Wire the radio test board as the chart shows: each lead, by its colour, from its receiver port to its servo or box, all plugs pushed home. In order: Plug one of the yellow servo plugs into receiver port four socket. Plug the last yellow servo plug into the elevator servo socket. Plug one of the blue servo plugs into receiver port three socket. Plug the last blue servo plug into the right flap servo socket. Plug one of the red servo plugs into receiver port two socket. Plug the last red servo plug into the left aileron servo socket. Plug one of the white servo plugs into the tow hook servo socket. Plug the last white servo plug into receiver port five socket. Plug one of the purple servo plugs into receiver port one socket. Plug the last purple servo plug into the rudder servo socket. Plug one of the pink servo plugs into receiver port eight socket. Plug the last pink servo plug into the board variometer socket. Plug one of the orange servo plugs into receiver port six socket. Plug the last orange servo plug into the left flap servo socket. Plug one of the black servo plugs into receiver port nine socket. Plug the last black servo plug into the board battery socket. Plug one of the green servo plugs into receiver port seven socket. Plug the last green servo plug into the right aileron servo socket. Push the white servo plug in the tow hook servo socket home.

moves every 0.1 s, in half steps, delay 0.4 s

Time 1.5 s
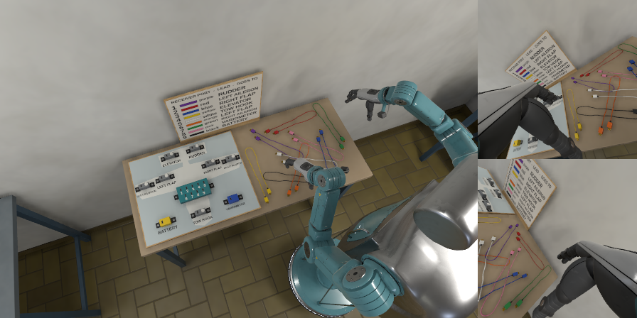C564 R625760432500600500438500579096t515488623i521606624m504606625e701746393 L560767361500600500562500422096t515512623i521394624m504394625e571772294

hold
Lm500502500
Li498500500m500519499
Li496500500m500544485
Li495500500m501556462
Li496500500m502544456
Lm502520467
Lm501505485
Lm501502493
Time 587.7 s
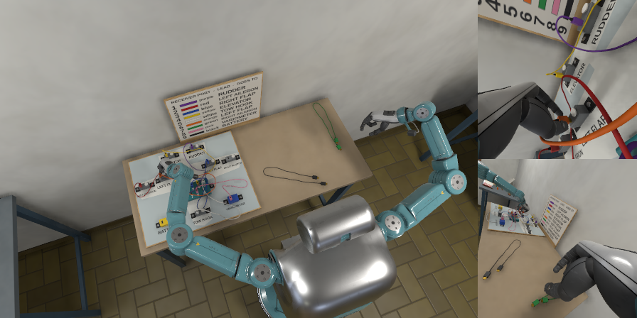C564 R638778417472595486415482550015t515526624i515568626m507544574e697769355 L411822387448583479541502409004t515467624i516441626m507455564e450770303

L498506499508494503500t502483494i503518493
L497508498515486502500t502482494i503519493
L497510498506482499500
L497510501490484494500t503482494
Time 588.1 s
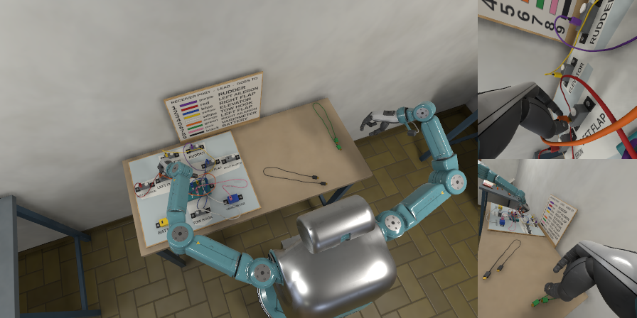C564 R638778417472595486415482550015t515526624i515568626m507544574e697769355 L411822387449583478541501409004t515467624i516442626m507455563e450770304

L500512500487496494500
L500512496492508497500
L498512492506516501500
L496514491516518505500
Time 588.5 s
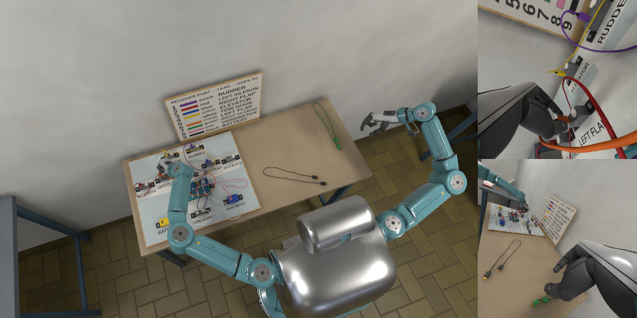C564 R638778416472595486415482550015t515526624i515568626m507544574e697769355 L410823387452584475550504414003t513466624i516441626m507455563e451770306

L496514491515508507500
L494514494506496501500
L494514499493484496500
L494514499484478492500
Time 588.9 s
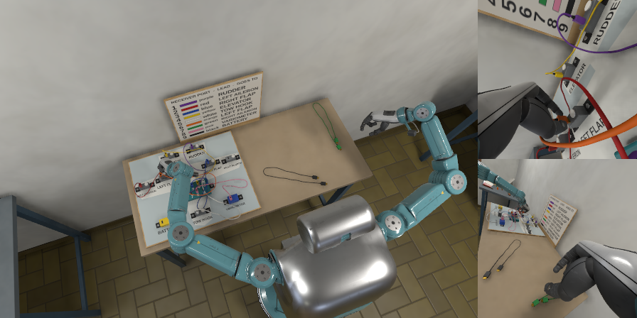C564 R638778416472595486415482550015t515526624i515568626m507544574e697769355 L411823387448584483542507409003t513466624i516441626m507455563e449771302

L497514498489488495500
L499512494500502500500
L497510493502512501500
L496506495497518498500
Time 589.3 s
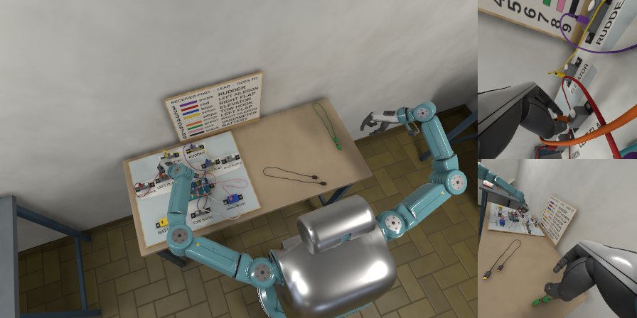C564 R638778416472595486415482550015t515526624i515568626m507544574e697769355 L411823387451584477549505413003t513466624i516441626m507455563e450771305

L498506496495516497500
L498504496496512500500e497492493
hold
L497504498498502499500
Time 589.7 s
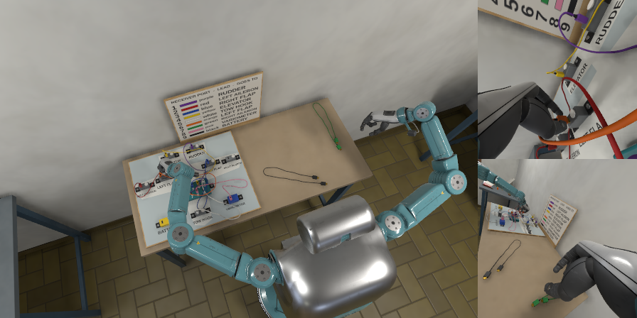C564 R638778416472595486415482550015t515526624i515568626m507544574e697769355 L411823387449584480543505410003t513466624i516441626m507455563e450771303

hold
hold
L499508494500490500500t503482494i504521492
L500510493504482500500t503481493
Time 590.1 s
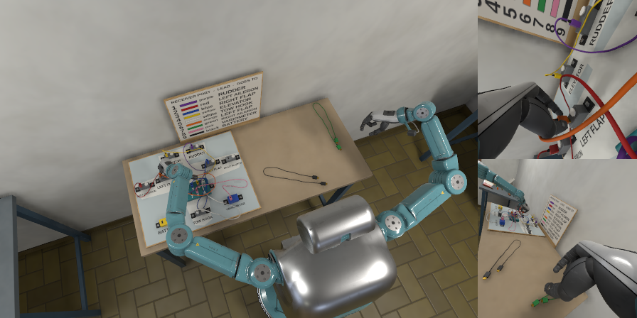C564 R638778417472595486415482550015t515526624i515568626m507544574e697768354 L411823387449584482538503408003t514466624i516441626m507455563e449770302

L500512493511478505500
L501514494519480507500i502522491
L503516492519496507500
L501516491510510506500
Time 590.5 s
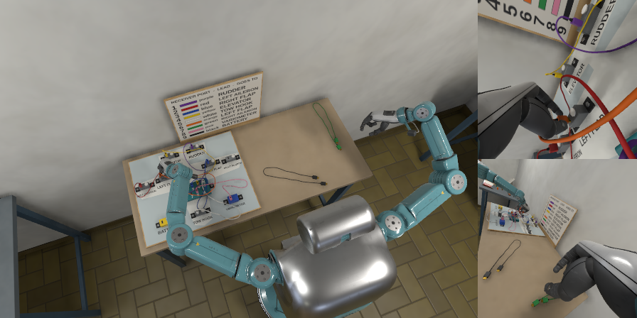C564 R638778417472595486415482550015t515526624i515568626m507544574e697768354 L411823387450584480544505410003t514465624i517441626m507455563e450770303

L498516492494520499500
L496516495479520492500
L494516494481508493500
L494516494489496495500
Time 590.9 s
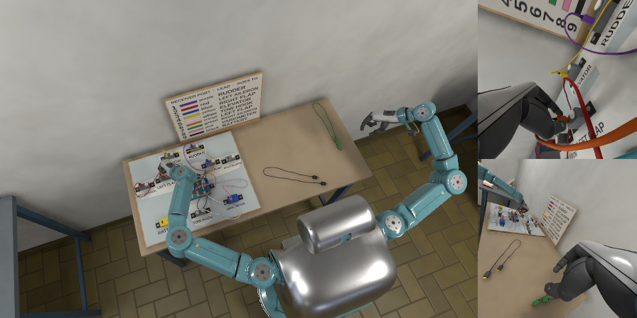C564 R638778416472595486415482550015t515526624i515568626m507544574e697768354 L411823387446583489547518413002t512465623i515440626m507455563e448772299

L493516493498488499500
L494516491508484503500
L497516493512484503500
L497516493511486502500
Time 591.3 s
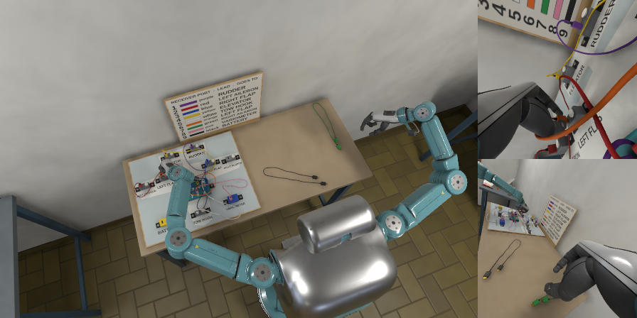C564 R638778417472595486415482550015t515526624i515568626m507544574e697768354 L411823387448584484540508409002t512464623i515440626m507455563e449771301

L497516493500494500500
L496516495492506497500
L496512495489514495500
L497508493490520496500
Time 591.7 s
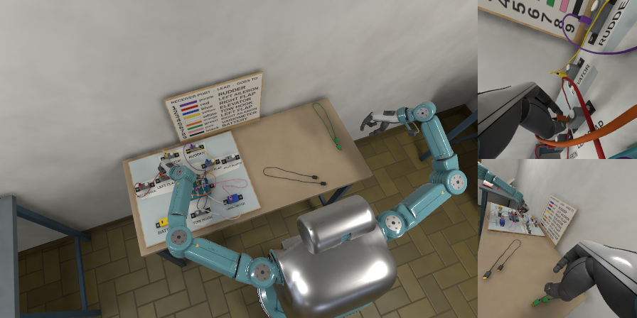C564 R638778416472595486415482550015t515526624i515568626m507544574e697768354 L411823387447584486549516414002t512464623i516440626m507455563e449771301

L496508495492518497500
L496506495494514499500
Le498492499
hold
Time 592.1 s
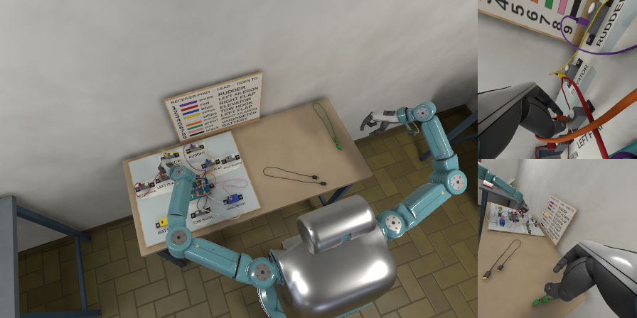C564 R638778417472595486415482550015t515526624i515568626m507544574e697768354 L411823387447584486542512410002t512464623i516440626m507455563e448771300

L498508496498500499500
hold
hold
L496508495506492499500
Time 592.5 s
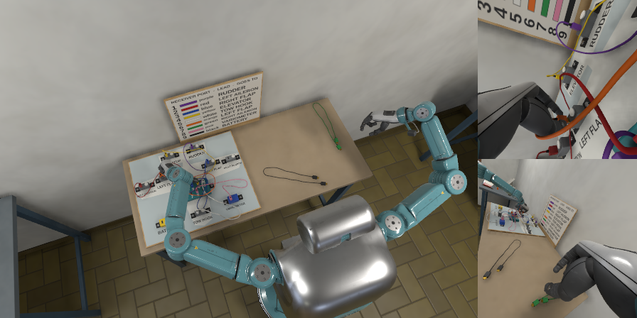C564 R638778417472595486415482550015t515526624i515568626m507544574e697769355 L411823387447584488536510407002t513465623i516440626m507455563e448770299

L494510494514484500500t504481493i504524490
L494510494517480499500
L494512494515480498500
L493514496500478493500
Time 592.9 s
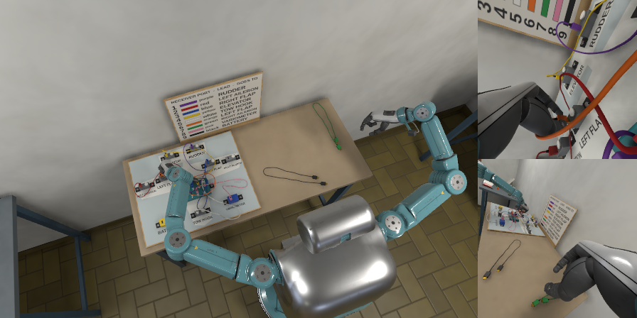C564 R638778417472595486415482550015t515526624i515568626m507544574e697769355 L411823387447584488538511408002t513465623i516440626m507455563e448770298

L497516498483480489500
L499516497480496490500
L500516493487514494500
L497516489498518499500
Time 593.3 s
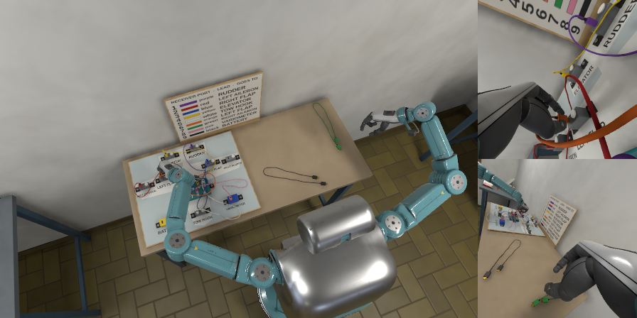C564 R638778416472595486415482550015t515526624i515568626m507544574e697769355 L411823386451586489551518416001t513464623i520440626m507455563e448771300

L497518489508516505500
L497518489513514506500
L497518489513512506500
L495518490511504505500
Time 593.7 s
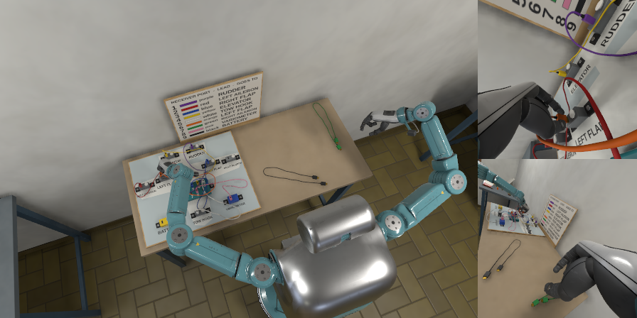C564 R638778416472595486415482550015t515526624i515568626m507544574e697769355 L411823387452587485547511413001t512463623i520440626m507455563e449771301

L493518493506494501500
L493518496495486497500
L494518499486482492500
L494518499483482489500
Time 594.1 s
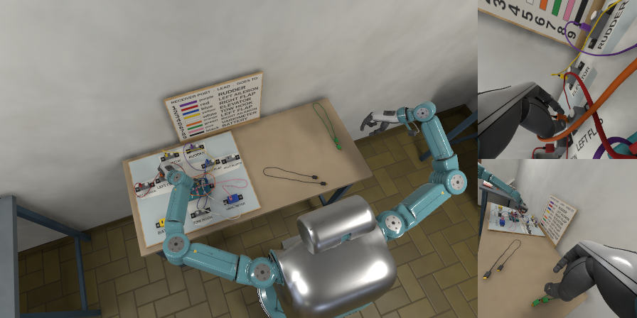C564 R638778416472595486415482550015t515526624i515568626m507544574e697769355 L411823386447585498540522411001t513463623i520439627m507455563e447772294

L495518497484484492500
L495518492492494497500
L496516491503506502500
L496512491502516501500
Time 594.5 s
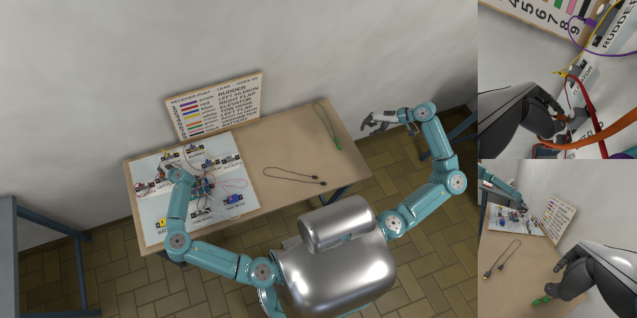C564 R638778416472595486415482550015t515526624i515568626m507544574e697769355 L411823387451586490549518415000t512463622i520440627m507455563e448772298

L495510492496522500500
L496508495494520499500e495492485
L496506495494516499500
hold
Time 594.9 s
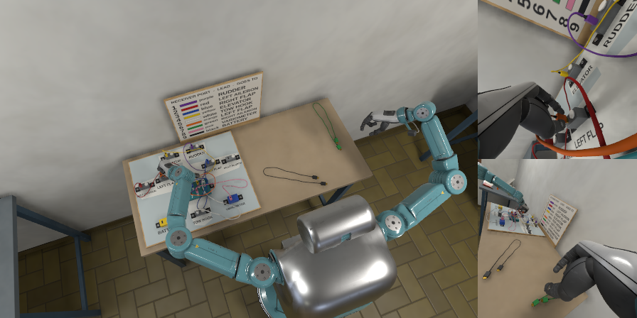C564 R638778416472595486415482550015t515526624i515568626m507544574e697769355 L411823387451586489548516414000t512463622i520439627m507455563e448772299

hold
hold
L498510496506490499500t504481493i501526489
L497510493514478500500t504480493
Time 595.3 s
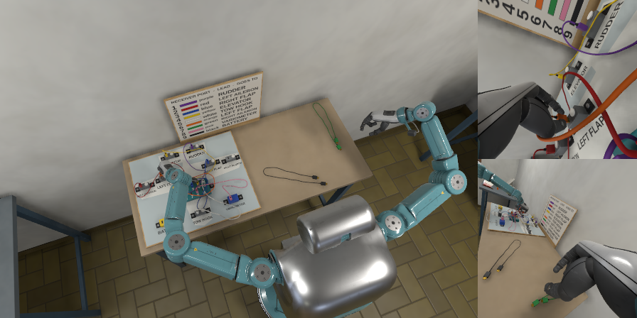C564 R638778416472595486415482550015t515526624i515568626m507544574e697768355 L411823387450586492538513408001t513463623i520440627m507455563e447770297

L495512492516472501500i502527488
L493512493516472501500
L496514495505478496500i505526489
L497514498491484492500
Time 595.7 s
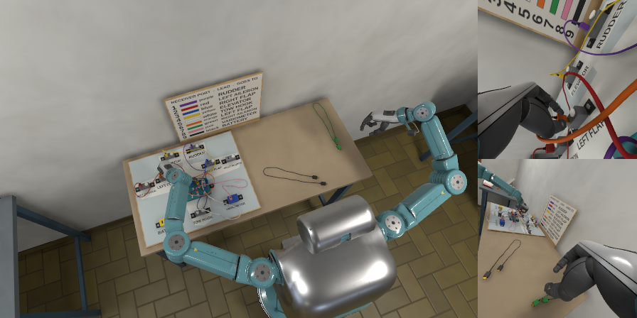C564 R638778416472595486415482550015t515526624i515568626m507544574e697768354 L411823386451587493545518412002t512464623i515440626m507455563e447771297

L497514498483486489500
L497516498482488491500
L499518494485502493500
L500518493489518495500
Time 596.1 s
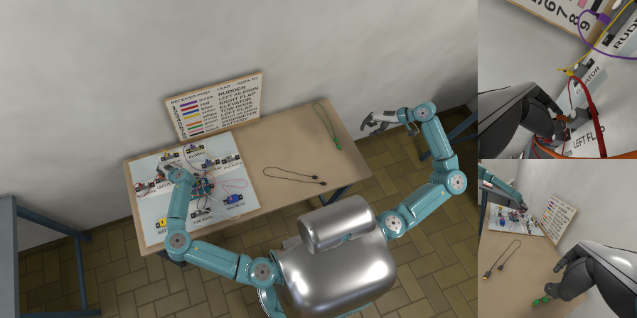C564 R638778416472595486415482550015t515526624i515568626m507544574e697768354 L410823386454588489558520421002t511464623i515440626m507455563e448772300

L499520490499522502500
L499520487510518506500
L497520486515516507500
L493520489515514507500
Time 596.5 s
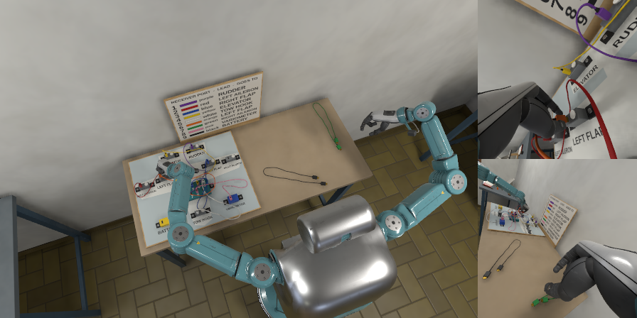C564 R638778417472595486415482550015t515526624i515568626m507544574e697768354 L411823386457588482557511419002t511464623i515440626m507455563e450771303

L494520491513504506500
L494520494508492503500
L493520496496484495500
L494520499485480490500e511492540
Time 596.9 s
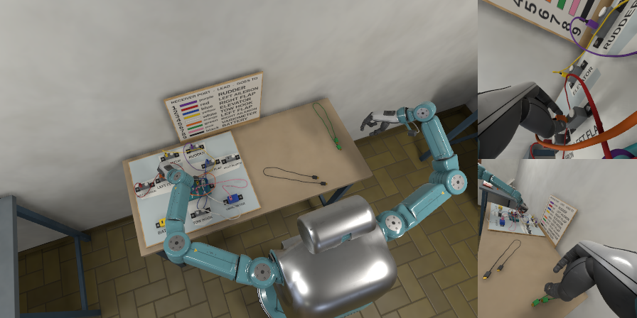C564 R638778416472595486415482550015t515526624i515568626m507544574e697768354 L411824386451587495547521414002t511464623i515440626m507455563e447772296

L493518500479478489500
L494518499480480490500
L496518495493492496500
L496518491503506502500
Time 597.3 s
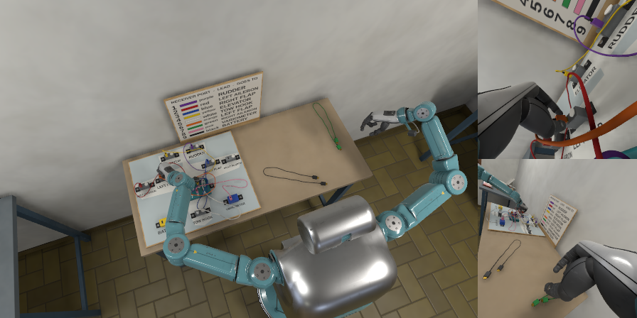C564 R638778416472595486415482550015t515526624i515568626m507544574e697768354 L411824386452587493553523418002t511464623i515440626m507455563e447773297

L496514491503518502500
L497510493496526500500
L496508495492524497500
L495506497492516497500
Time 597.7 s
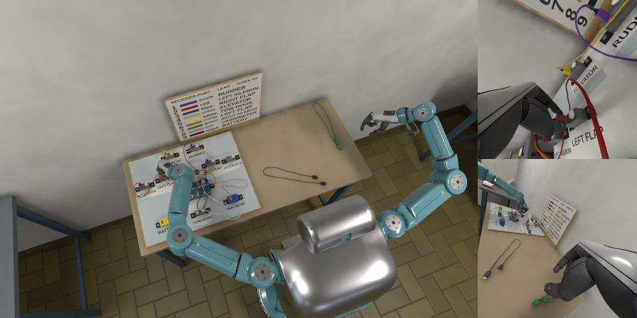C564 R638778417472595486415482550015t515526624i515568626m507544574e697768355 L411824386454588487558518420002t511465624i516440626m507455563e449772301

L497506498494508499500
Lt504477491
hold
hold
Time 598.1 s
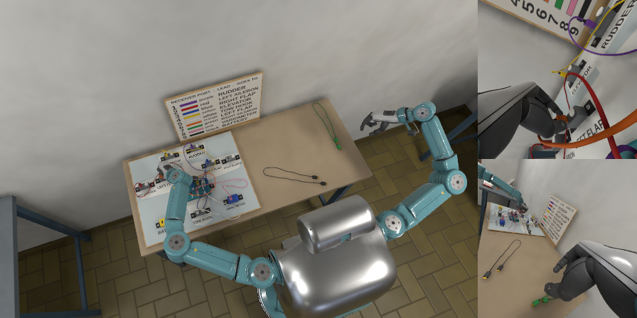C564 R638778416472595486415482550015t515526624i515568626m507544574e697768354 L411823386453588492544515412002t513465624i516441626m507455563e447772296

L497504501500504488500t504480493i504523491
L496502502502506478500t503491497i502511496m499499503
L494502501503508473500t502503500i499498499m499501506
L496502500503508473500t502507500i498493499m500503509
L496502500504508472500t502508500i498492499m500502508
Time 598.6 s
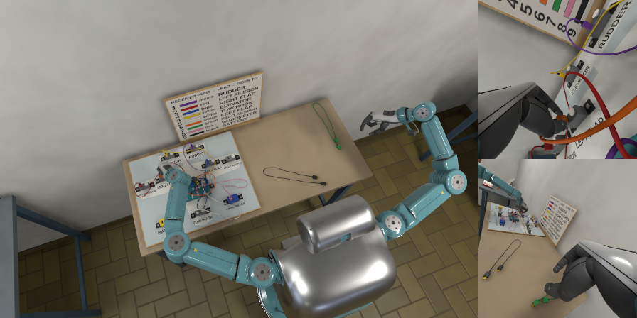C564 R638778416472595486415482550015t515526624i515568626m507544574e697768354 L411823386454588492543514411002t513465624i516441626m507455563e447771296

L494500499504508472500m500500506
L492490497504508474500t500503500i499498500m500500503
L488482497504508474500t500500501m500499502
L488478497503508473500t500499500
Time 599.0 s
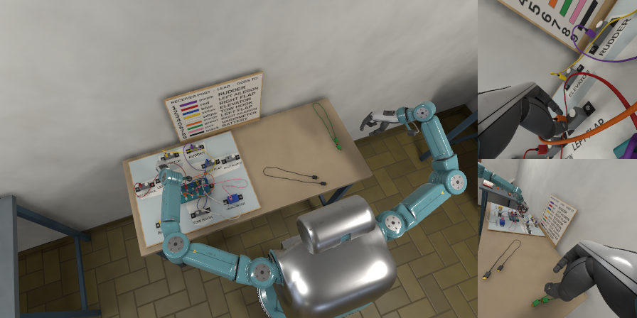C564 R638778417472595486415482550015t515526624i515568626m507544574e697768354 L410824386471596495540507409007t515469624i516437625m506457570e447771295

L489480498503508476500t500499500
L494486499502506485500
L498496499501502494500
hold
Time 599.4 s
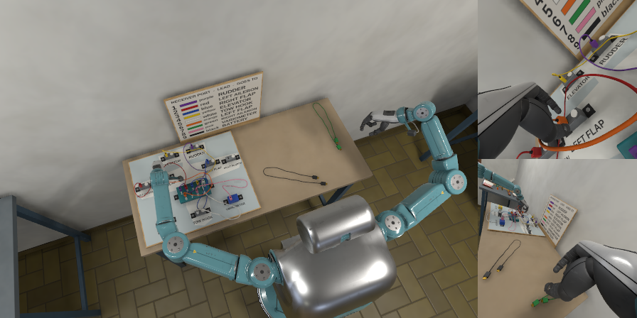C564 R638778417472595486415482550015t515526624i515568626m507544574e697768354 L409821386491600499536502407014t515474624i515433625m506457574e448771297

L500500500
hold
hold
hold
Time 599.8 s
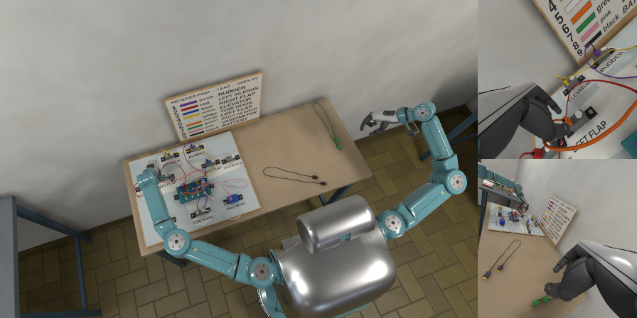C564 R638778417472595486415482550015t515526624i515568626m507544574e697768354 L408819386500600500533500405013t516473624i515433625m506456575e448771299

L498500496t500498500i500502500
L496500495t499496500i500507500
L498500496t500496500i501509500
Lt500496500i500504500m500500499
Lt500496500i500504500
hold
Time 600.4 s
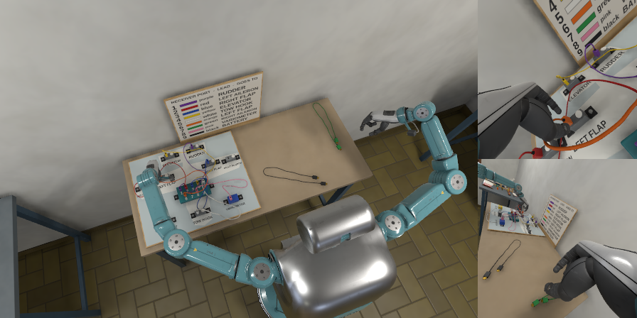C564 R638778417472595486415482550015t515526624i515568626m507544574e697768354 L408819385500600500533500406011t515471624i515435625m506456575e448771299

L500504500t500496500
L500506500t500492498i501508498m500500499
L500506500t500499500i500501500m500500501
L502508501t500495498i501506498m500501500
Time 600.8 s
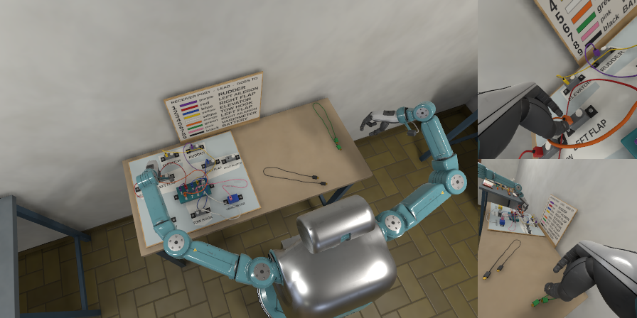C564 R638778417472595486415482550015t515526624i515568626m507544574e697768354 L408819385500600500533500406003t515467624i516441625m506456574e448771299

L503510502497500498500t501490497i502510496m500500497
L503514502t501489496i502512496m500500497
L503518499500500500500t501488496i502512496m500500497
L503522495503500502500m500500497
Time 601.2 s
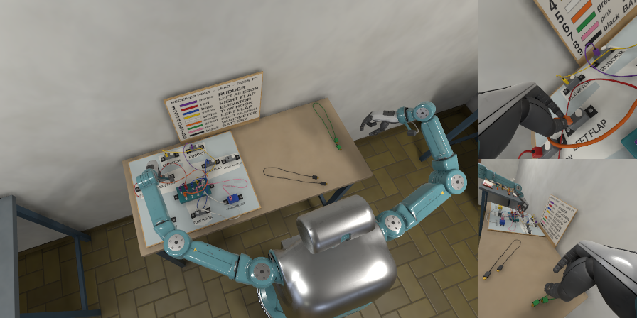C564 R638778416472595486415482550015t515526624i515568626m507544574e697768354 L408819385500600501533501406000t515463624i516444625m506456574e448772299

L500526496497500501500t501491497i502511496m500500497
L497528498490500496500t500493498i501509497m500500497
L499530497492500497500t500495499i501506498m500500497e503500511
L500528496497500501500t500497499i501505498m500500497
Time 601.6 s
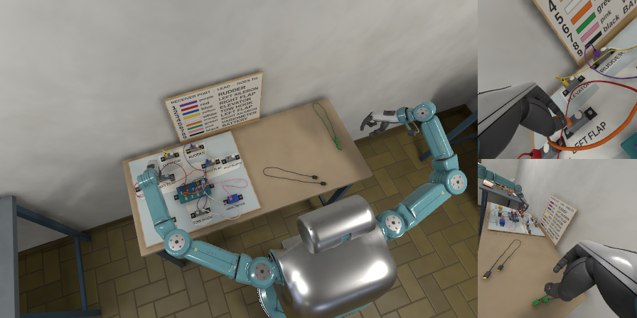C564 R638778416472595486415482550015t515526624i515568626m507544574e697768354 L409820386499600503533503406000t516461623i516446625m507456571e448772298

L499522494t500498500i501503499m500500497
L498512496t500499500
L499508497t499500500i500502499m500500501
L498504499
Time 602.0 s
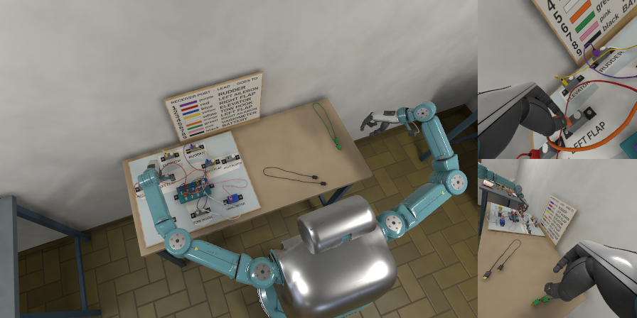C564 R638779416472595486415482550015t515526624i515568626m507544574e697768354 L409821386500600501533501406000t516461623i516446625m507456567e448771299

Lt500501501i500501500m500500503
Lt500499500i500503500
Lt500497499i501505499m500500501
Lt500497499m500500499
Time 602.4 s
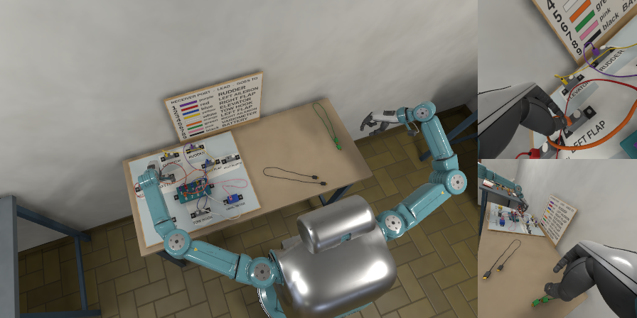C564 R638778417472595486415482550015t515526624i515568626m507544574e697768355 L408821386500600501533501406000t516461623i516445625m507456566e448771299

L499504497t500498500i501503499
L499502497t500501500i500499500m500500501
L499498497t500508500i499492500m500501503
L500496500t499512500i498488500m500502505
L500490500t499512501i498488500
